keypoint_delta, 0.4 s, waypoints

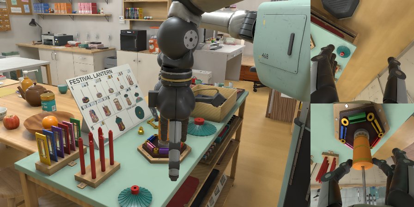R 42 371 888, -3 87 -49, 100 -1 -8, 45, tips 0 -31 145, 23 79 145, 0 31 147, -23 82 144. L 43 274 473, 1 100 -1, -6 0 -100, 126, tips 0 76 145, 23 -74 147, 0 -74 147, -23 -74 147. Base. Camera 1310, 0 33 94, 100 -1 0

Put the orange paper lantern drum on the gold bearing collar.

R500501500494500501508500500t500494500i500504498m500505500r500503498 L500500500500499500500500500 B500500500
